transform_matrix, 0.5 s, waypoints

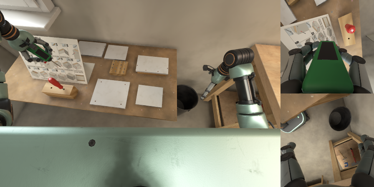R 444 -380 157, 4 -1 -100, 86 -50 4, 126, tips 0 -90 136, 12 89 137, -12 89 137. L 536 495 288, 19 -3 -98, -84 52 -18, 35, tips 0 26 145, 12 -26 146, -12 -26 146. Base. Camera 115 2 744, 42 0 -91, 1 -100 0
right matrix: 0.502 0.864 0.038 0.444 0.865 -0.502 -0.014 -0.380 0.007 0.040 -0.999 0.157; gripper: 0.126; thumb: 0.000 -0.090 0.136; index: 0.012 0.089 0.137; middle: -0.012 0.089 0.137
left matrix: -0.512 -0.838 0.192 0.536 -0.856 0.516 -0.028 0.495 -0.076 -0.178 -0.981 0.288; gripper: 0.035; thumb: 0.000 0.026 0.145; index: 0.012 -0.026 0.146; middle: -0.012 -0.026 0.146
base: 0.000 0.000 0.000

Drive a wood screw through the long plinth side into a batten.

right matrix: 0.502 0.864 0.039 0.444 0.865 -0.502 -0.011 -0.381 0.009 0.039 -0.999 0.157; middle: -0.012 0.088 0.138
left matrix: -0.781 -0.477 0.403 0.556 -0.523 0.852 -0.006 0.329 -0.341 -0.216 -0.915 0.292; gripper: 0.020; thumb: 0.000 -0.017 0.120; index: 0.012 0.007 0.132; middle: -0.012 0.009 0.130
